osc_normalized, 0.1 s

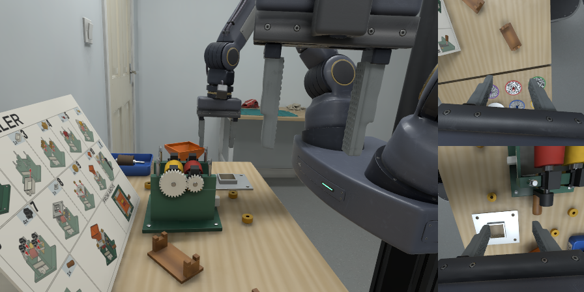R 374 -180 147, 0 1 -100, 100 -1 0, 70. L 374 331 292, 0 0 -100, -96 27 0, 60. Base. Camera 490 552 345, -16 -95 -27, -99 15 6

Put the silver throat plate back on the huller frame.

[-0.060, -0.087, -0.089, 0.000, 0.000, 0.000, -0.27, 0.000, 0.000, 0.000, 0.000, 0.000, 0.000, -0.08, 0.000, 0.000, 0.000]
